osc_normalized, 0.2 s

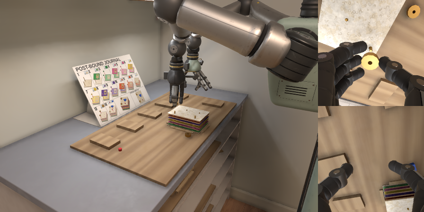R 537 -216 992, 0 0 -100, -99 13 0, 52, tips 0 -36 145, 23 103 129, 0 34 147, -23 103 129. L 500 39 992, -1 0 -100, -33 94 0, 23, tips 0 20 145, 23 -15 146, 0 -21 147, -23 -16 146. Base. Camera 49 948 1373, 47 -80 -37, -86 -51 1

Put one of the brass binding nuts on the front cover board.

[0.000, 0.000, 0.000, 0.000, 0.000, 0.000, 0.17, 0.000, 0.000, 0.000, 0.000, 0.000, 0.000, 0.000, 0.000, 0.000, 0.000, 0.000, 0.000, -0.005, -0.001, -0.068, 0.000, 0.000, 0.000, 0.87, 0.000, 0.000, 0.000, 0.000, 0.000, 0.000, 0.000, 0.000, 0.000, 0.000, 0.000, 0.000, 0.000, 0.000, 0.000]
